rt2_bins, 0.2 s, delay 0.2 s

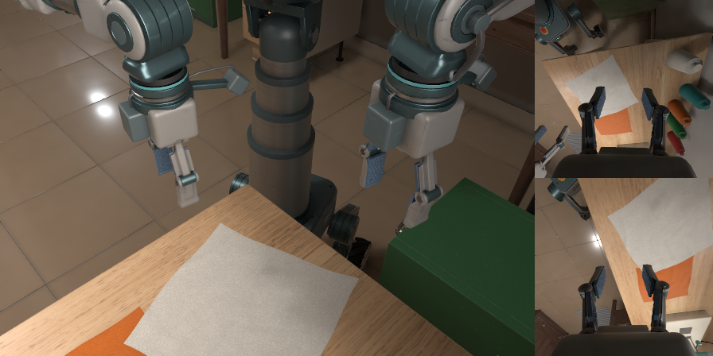R 491 93 928, -1 -1 -100, 50 87 -1, 59. L 441 357 984, -1 0 -100, 49 87 0, 59. Base. Camera 848 418 1364, -65 -35 -68, -48 88 0

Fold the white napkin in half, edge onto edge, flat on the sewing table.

0 137 132 107 128 128 79 165 148 118 98 128 128 78 165 128 128 128
